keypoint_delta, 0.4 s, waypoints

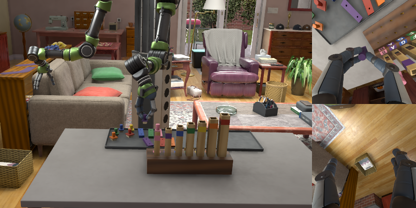R -730 608 2234, 0 100 0, -53 0 -85, 126, tips 0 -75 146, 12 74 147, -12 74 147. L -30 521 1445, -2 100 1, 81 3 -59, 7, tips 0 11 145, 12 -13 147, -12 -13 146. Base. Camera 722, 1 31 95, 100 -3 0

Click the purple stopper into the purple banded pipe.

R500500500501500500501500500 L586449404491500508501500497t500490496i500510496m500507497 B500500500
